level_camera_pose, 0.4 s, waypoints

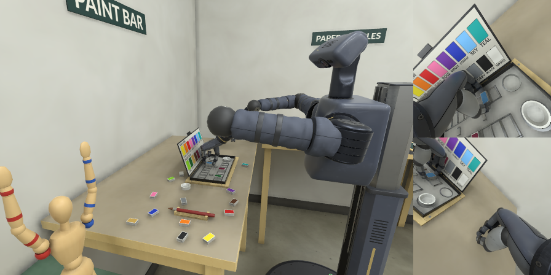R 145 367 1201, -5 100 0, -99 -5 9, 0, tips 14 37 123, 19 49 125, 6 44 68, -10 41 61, -21 40 55. L 9 412 978, -4 100 2, 96 5 -28, 16, tips 15 -25 125, 15 -67 126, 7 -44 64, -10 -42 57, -22 -41 52. Camera 433, 0 28 96, 100 1 0
R536592550495600500401495509000t500500500i500500500m500500500r500500500l500500500 L502603495496600502596505472016t500500500i500500500m500500500r500500500l500500500

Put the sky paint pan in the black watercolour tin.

Rt501503499i500502500 L502599492495600502595505470028t500508500i500491500m500501504r500500502l500500503
